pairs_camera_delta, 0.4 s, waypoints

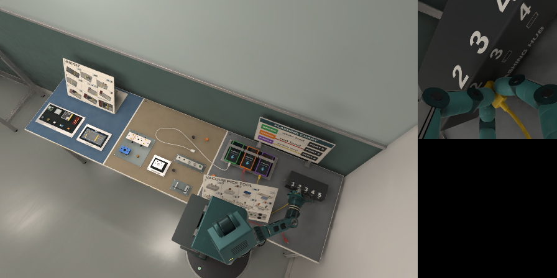R 549 330 1801, 31 -33 89, -25 88 41, 5, tips 0 0 145, 15 9 151, -12 7 151. Base. Camera 1848, -3 -40 -91

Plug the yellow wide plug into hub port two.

position x=-2 y=+1 z=-3 rotation rx=+0.0 ry=+0.4 rz=+0.0 grip=+1 thumb thumb_x=+0 thumb_y=-15 thumb_z=+7 index index_x=-2 index_y=-2 index_z=+0 middle middle_x=+0 middle_y=+0 middle_z=+0 | base forward=+1 left=+0 turn_left=+0.0
